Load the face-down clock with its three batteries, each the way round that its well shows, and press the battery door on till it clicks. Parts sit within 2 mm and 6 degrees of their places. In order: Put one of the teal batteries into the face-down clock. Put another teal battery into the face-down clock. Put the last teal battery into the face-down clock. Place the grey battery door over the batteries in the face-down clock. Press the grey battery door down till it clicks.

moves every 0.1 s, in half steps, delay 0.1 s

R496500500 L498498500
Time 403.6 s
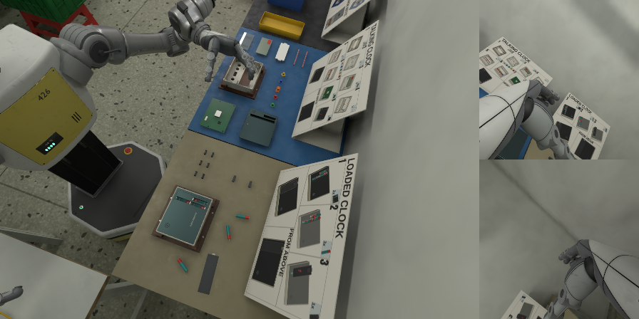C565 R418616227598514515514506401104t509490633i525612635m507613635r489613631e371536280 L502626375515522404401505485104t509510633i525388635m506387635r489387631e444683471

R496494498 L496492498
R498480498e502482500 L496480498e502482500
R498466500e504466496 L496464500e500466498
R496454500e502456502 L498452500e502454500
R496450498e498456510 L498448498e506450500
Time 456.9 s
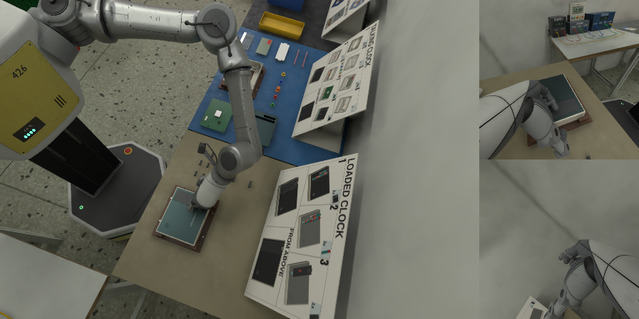C565 R417596227598514515514506401104t509490633i525612635m507613635r489613631e371515280 L477688308463588529533483593025t515479622i517422622m507453580r489456571e493607393

L500476506t498507505i498486508
L505458522498508504500t497513509i499481510
L510446540496516510500t498511509i501487508
L516440553494518512500t498506505i501496504
L520440559494518510500t500503501i501503501
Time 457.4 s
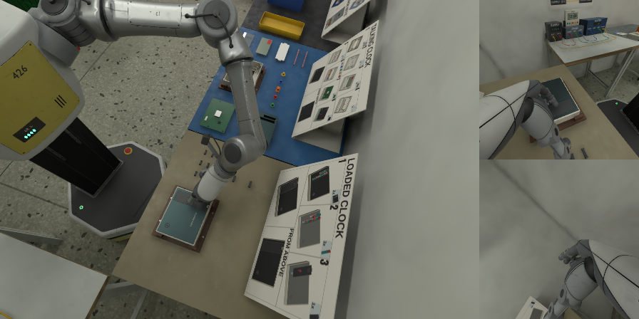C565 R418596227598514515514506401104t509490633i525612635m507613635r489613631e371515280 L478680312462587530539486591050t512493632i515400634m507453580r489456571e493603398

L521442563496518512500t500499500
L521442563496518512500t500501500
L521444563496518512500
L518444561498518512500
L516454551498518512500
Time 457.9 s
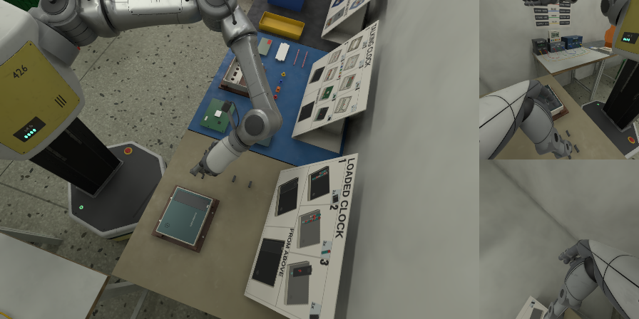C565 R418596227598514515514506401104t509490633i525612635m507613635r489613631e371515280 L484664329458585532554495584050t511494634i516403635m507453580r489456571e492599409

L511466538498516512500
L505482522500510508500
hold
L498498500502502500500
hold
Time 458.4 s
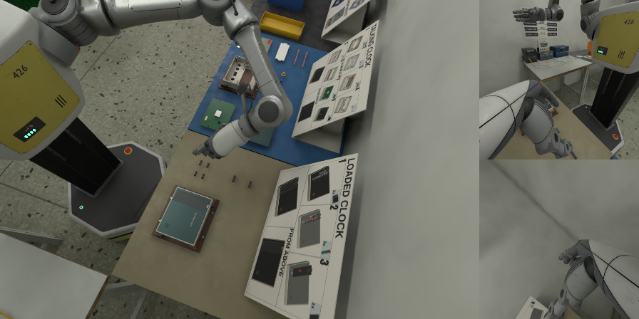C565 R418596227598514515514506401104t509490633i525612635m507613635r489613631e371515280 L487657338455582535563501578051t511495634i516403635m507453580r489456571e492598412

hold
hold
hold
hold
hold
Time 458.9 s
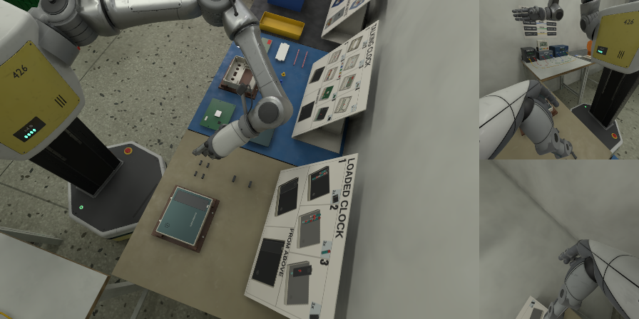C565 R418596227598514515514506401104t509490633i525612635m507613635r489613631e371515280 L487657338456582536563500577051t511495634i516403635m507453580r489456571e492598412

hold
hold
hold
hold
hold
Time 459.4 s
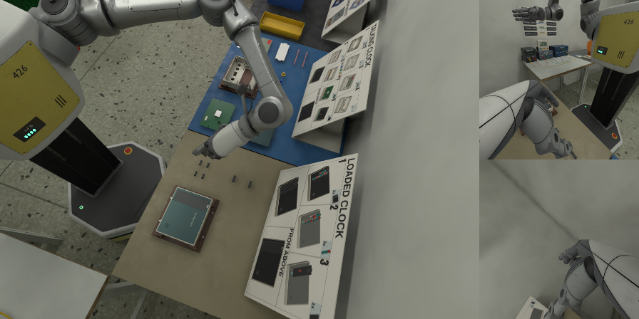C565 R418596227598514515514506401104t509490633i525612635m507613635r489613631e371515280 L487657338456582536563500577051t511495634i516403635m507453580r489456571e492598412

done
